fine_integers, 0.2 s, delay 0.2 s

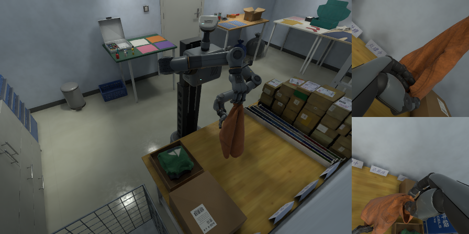R 572 -196 528, -5 3 -100, 91 -42 -6, 0, tips 21 51 120, 25 68 124, 6 51 126, -13 54 121. L 526 -178 263, 49 -86 -14, -87 -50 0, 28, tips 17 -24 124, 26 -69 125, 6 -69 125, -15 -69 121. Base. Camera 1048 -860 1103, -63 38 -68, 52 85 0
57191,-19617,52800,-26022,-16682,420,0,2105,5111,12026,2544,6784,12365,560,5139,12650,-1321,5414,12102,52586,-17849,26285,17121,-9895,14837,2804,1708,-2427,12354,2550,-6878,12465,560,-6885,12451,-1459,-6943,12104,0,0,0

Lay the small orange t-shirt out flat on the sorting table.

57170,-19579,52830,-26028,-16675,413,0,2049,6821,11094,2502,5719,12057,560,3862,11961,-1311,5409,12103,52785,-18162,26272,17118,-9898,14830,2826,1721,-2437,12356,2555,-6824,12467,560,-6884,12420,-1481,-6888,12106,1,0,0
